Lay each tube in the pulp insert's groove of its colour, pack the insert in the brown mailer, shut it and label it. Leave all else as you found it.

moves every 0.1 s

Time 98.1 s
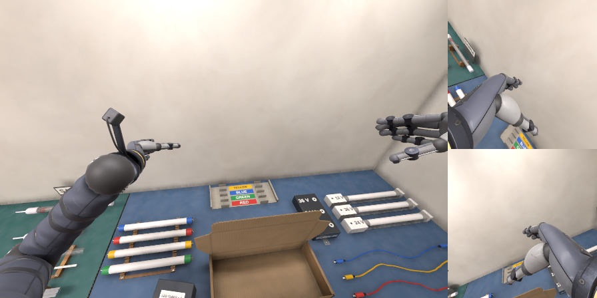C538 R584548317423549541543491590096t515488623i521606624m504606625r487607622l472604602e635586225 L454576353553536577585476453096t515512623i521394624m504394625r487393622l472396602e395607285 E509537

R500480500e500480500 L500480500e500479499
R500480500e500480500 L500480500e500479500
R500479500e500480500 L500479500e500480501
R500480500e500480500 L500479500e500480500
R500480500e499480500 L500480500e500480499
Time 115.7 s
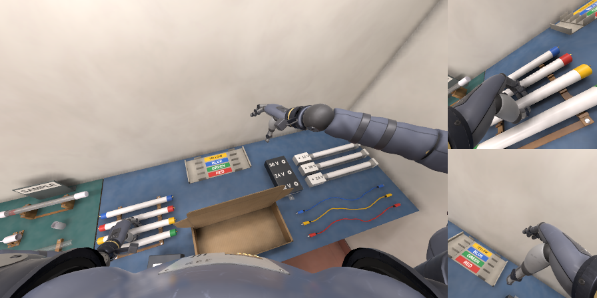C556 R537620356471595513461476589096t515488623i521606624m504606625r487607622l472604602e624567281 L408698278512599510527507404023t515472624i523435626m506435625r490460562l479461556e369584246 E500556

Lr500500497l500500498
L500491500r500500497l500500498
L500478500
L500467506r500499497l500499498
L500461515501500500500
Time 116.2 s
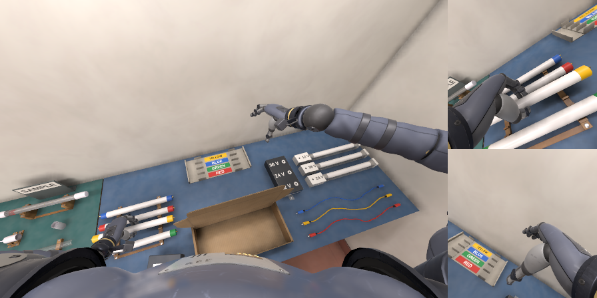C556 R537620356471595513461476589096t515488623i521606624m504606625r487607622l472604602e624567281 L408688280511599511527507404023t515473624i523435625m506435625r490460558l479460553e366578245 E500556

L499468530502500501500
L499483545503500501500r499499499l500499499
L499494554504500501500
L500498556504500501500e505509518
L505499554504500501500r500498499l500499499
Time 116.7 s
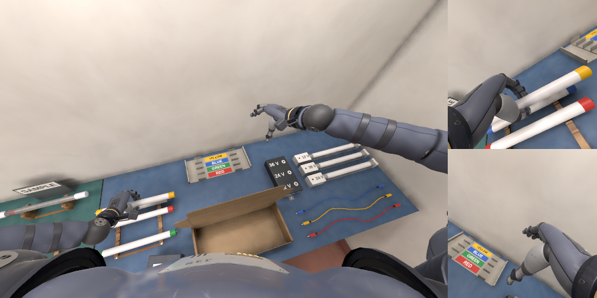C556 R537620356471595513461476589096t515488623i521606624m504606625r487607622l472604602e624568281 L407682305509598517527514405023t515473624i523435625m506435625r490459557l478459552e366574248 E500556

L511499553505500501500
L520499550505500501500
L528499547505500501500
L536500542504500502500e519524530
L541501537504500502500e522524531
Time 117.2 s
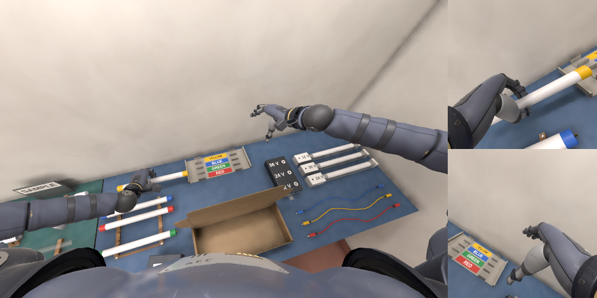C556 R537620356472595513461476589096t515488623i521606624m504606625r487607622l472604602e624567281 L421682331507597524526522406023t515473624i523435625m506435625r490457556l478458551e373585261 E500556

L544501534504500501500e525525529
L546501531504500501500e527525527
L547500530504500501500e530525527
L547500530505500501500e533523527
L547501529505500501500e537521526
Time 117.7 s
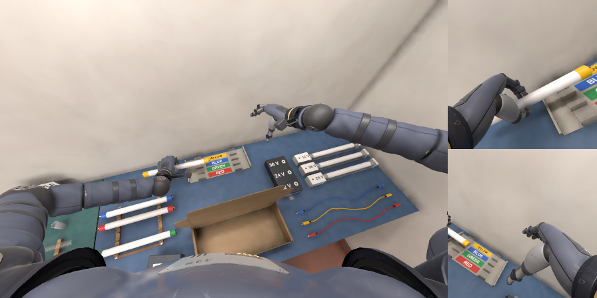C556 R537620356471595513462476589096t515488623i521606624m504606625r487607622l472604602e624567281 L446682348506595532526529408023t515473624i523435625m506435625r490457556l478458551e388598276 E500556

L547501530504500502500e539520525
L547501530504500502500e542518523
L546501530504500501500e544516522
L547501530504500501500e546513520
L547501530504500501500e549512519
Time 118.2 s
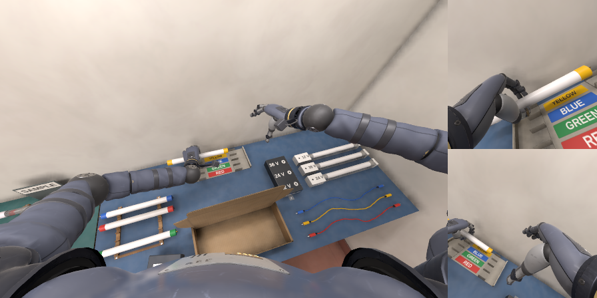C556 R537620356471595513462476589096t515488623i521606624m504606625r487607622l472604602e624567281 L471683364503592538525536410023t515473624i523435625m506435625r490457556l478458551e411607288 E500556

L546504528504500501500e552510516
L543510525504500501500e555510512
L534516516t502487497m499505499e548509505
L520521506e536509499
L508518499
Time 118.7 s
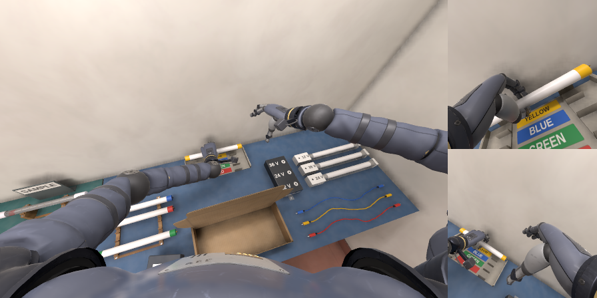C556 R536620356471595513462476589096t515488623i521606624m504606625r487607622l472604602e624567281 L488691373502591542524540412023t515473624i523435625m506435625r490457556l478458551e436612292 E500556

hold
hold
hold
L500506500500500501500
L501511500500499502500
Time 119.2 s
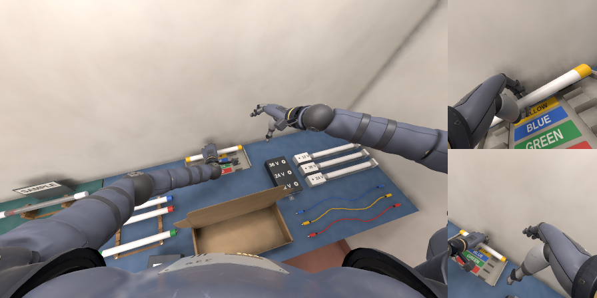C556 R537620356471595513461476589096t515488623i521606624m504606625r487607622l472604602e624567281 L489693373501591542524541412023t515473624i523435625m506435625r490457556l478458551e439613292 E500556

L501513499500500502500
L500511499500500501500
L502507500
L504503501t501490498i500506499m500503499
Lt500497499i500502499m500501499
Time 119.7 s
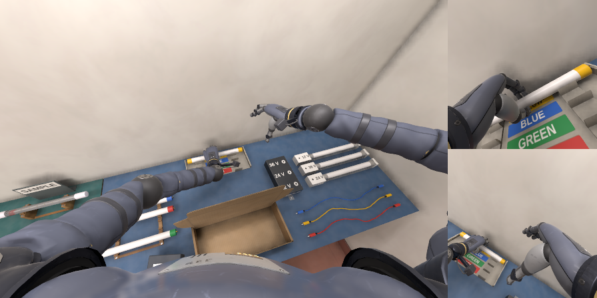C556 R537620356471595513461476589096t515488623i521606624m504606625r487607622l472604602e624567281 L490697373500591542524541412023t515473624i524435626m506435625r490457556l478458551e446615290 E500556

Lt500501500i500499500m500499500
Lt500502500i499498500m500498500
Lt500503500i500496500m500496500
Lt500503500
Lt500502500i500497500m500497500r500500501l500500501
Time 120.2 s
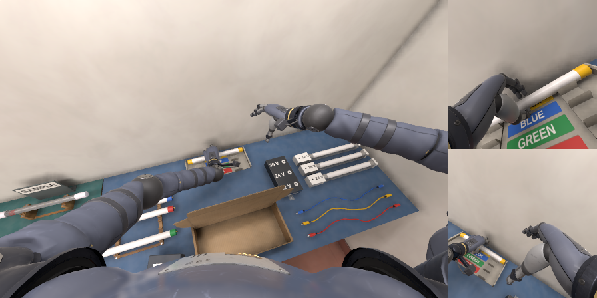C556 R537620356471595513461476589096t515488623i521606624m504606625r487607622l472604602e624567281 L490697373500591542524541412031t515477624i524431625m506431625r490457556l478458551e446615290 E500556

Lr500502504l500502504
Li500499500r500501503l500501503
Lt500499500
Lr500500502l501500502
hold
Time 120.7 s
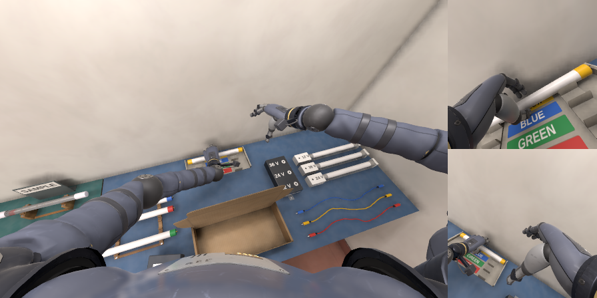C556 R537620356471595513461476589096t515488623i521606624m504606625r487607622l472604602e624567281 L490697373500591542524541412032t515477625i523430625m506430625r490458560l478460555e446615290 E500556

hold
Lr500500502l500500501
L500495499l500501501
L500485497r500501501
L498473497t500502500i500499500m500499500r500500502l500500501
L495463498r500500502l501500502e467488510
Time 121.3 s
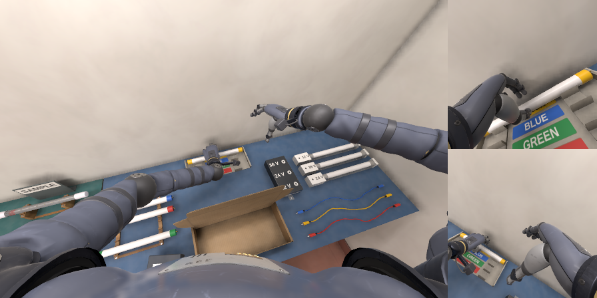C556 R536620356471595513461476589096t515488623i521606624m504606625r487607622l472604602e624567281 L489691372500591542524541412032t515477625i523430625m506430625r490459563l478461557e439614291 E500556

L485465493499500500500i500498500r500500502
L470478483498500499500i500499500
L458490475497500499500r500501501l500500501
L453497472497500499500r500501501e449491485
L453500471497500499500r500501501e453489484
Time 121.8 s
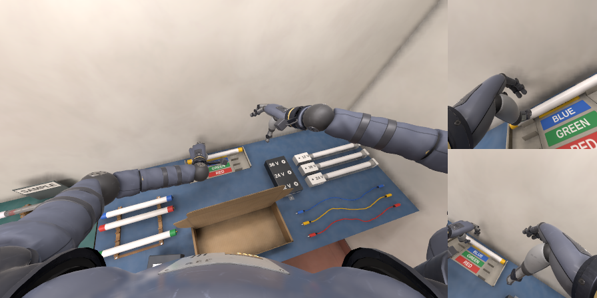C556 R537620356471595513461476589096t515488623i521606624m504606625r487607622l472604602e624567281 L473680363501592539524538411035t515478624i524428625m506429625r490460565l479461559e415608289 E500556

L454501472497500499500r500500501e455488481
L455501472497500499500e457487479
L455500472497500499500e460485477
L455500472497500499500e462483476
L454500472497500499500e464481476
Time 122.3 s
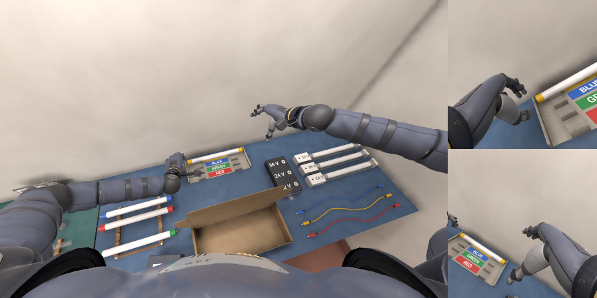C556 R537620356471595513461476589096t515488623i521606624m504606625r487607622l472604602e624567281 L449681348503594534525532409035t515478624i524428625m506429625r490460566l479461559e392601278 E500556

L454501472497500499500e466480475
L455500472497500499500e469478474
L455500472497500499500e472477474
L455500472497500499500e474476474
L456501470496500498500e477475474
